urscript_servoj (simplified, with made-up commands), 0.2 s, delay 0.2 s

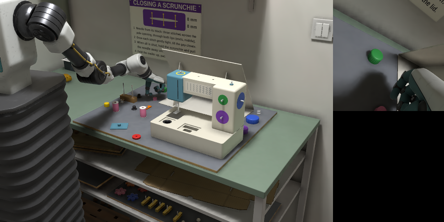R joints 39 0 43 -26 -52 45, 635 -283 836, 0 0 -100, 83 -56 0, 19, tips 17 23 106, 17 71 107, 6 44 74, -10 40 66, -21 39 59. Torso joints 431. Base. Camera -993 -963 1570, 85 32 -42, 35 -94 -2
servoj([0.6735, -0.0047, 0.7438, -0.4529, -0.9105, 0.7832])
rq_move(205)
set_thumb([0.017, 0.023, 0.106])
set_index([0.017, 0.071, 0.107])
set_middle([0.006, 0.044, 0.074])
set_ring([-0.010, 0.040, 0.066])
set_little([-0.021, 0.039, 0.059])
set_torso([0.431])
set_base([0.000, 0.000, 0.0000])

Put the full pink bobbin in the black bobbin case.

servoj([0.6937, -0.0011, 0.6248, -0.4879, -0.8196, 0.8397])
rq_move(204)
set_middle([0.007, 0.044, 0.074])
set_ring([-0.011, 0.040, 0.066])
set_base([0.000, 0.000, 0.0002])
